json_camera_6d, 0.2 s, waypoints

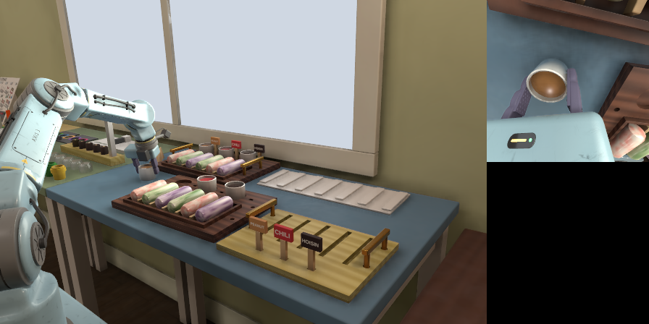R -287 26 1290, 14 85 52, 95 3 -31, 54. Base. Camera 415, -5 -96 -29
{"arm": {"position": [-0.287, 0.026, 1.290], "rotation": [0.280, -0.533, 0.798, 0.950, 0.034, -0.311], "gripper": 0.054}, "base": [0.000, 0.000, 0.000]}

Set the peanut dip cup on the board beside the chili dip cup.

{"arm": {"position": [-0.287, 0.017, 1.287], "rotation": [0.282, -0.537, 0.795, 0.950, 0.041, -0.309], "gripper": 0.051}, "base": [0.000, 0.000, 0.000]}
